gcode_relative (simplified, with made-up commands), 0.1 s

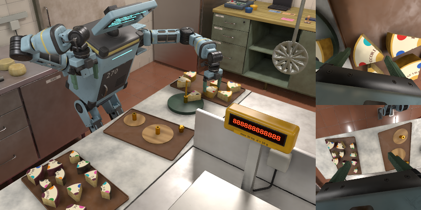R 320 -424 364, 0 0 -100, 0 100 0, 110. L 569 353 51, 0 -1 -100, 41 91 -1, 100. Base. Camera 1279 -1204 1003, -50 68 -54, 81 58 -1

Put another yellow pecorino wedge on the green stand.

T2 G91 G1 X-0.1 Y0.3 Z-1.5
